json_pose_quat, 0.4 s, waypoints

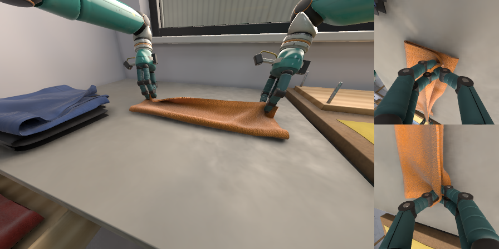R 563 -118 836, -35 20 -92, 93 -4 -36, 0, tips 0 -5 144, 12 4 146, -12 4 147. L 591 261 833, -34 -22 -91, 93 2 -36, 0, tips 0 2 144, 12 -8 147, -12 2 144. Base. Head 14 32. Camera 189 22 979, 83 21 -52, 25 -97 0
{"right": {"position": [0.563, -0.118, 0.836], "rotation": [0.193, -0.719, -0.665, 0.062], "gripper": 0.000, "thumb": [0.000, -0.005, 0.144], "index": [0.012, 0.004, 0.146], "middle": [-0.012, 0.004, 0.147]}, "left": {"position": [0.591, 0.261, 0.833], "rotation": [0.049, -0.670, -0.712, 0.204], "gripper": 0.000, "thumb": [0.000, 0.002, 0.144], "index": [0.012, -0.008, 0.147], "middle": [-0.012, 0.002, 0.144]}, "base": [0.000, 0.000, 0.000], "head": [0.250, 0.550]}

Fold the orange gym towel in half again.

{"right": {"position": [0.562, -0.118, 0.836], "rotation": [0.195, -0.718, -0.665, 0.060], "gripper": 0.029, "thumb": [0.000, -0.024, 0.145], "index": [0.012, 0.023, 0.147], "middle": [-0.012, 0.023, 0.146]}, "left": {"position": [0.591, 0.262, 0.833], "rotation": [0.046, -0.674, -0.708, 0.204], "gripper": 0.030, "thumb": [0.000, 0.025, 0.146], "index": [0.012, -0.024, 0.146], "middle": [-0.012, -0.020, 0.147]}, "base": [0.000, 0.000, -0.001], "head": [0.252, 0.549]}
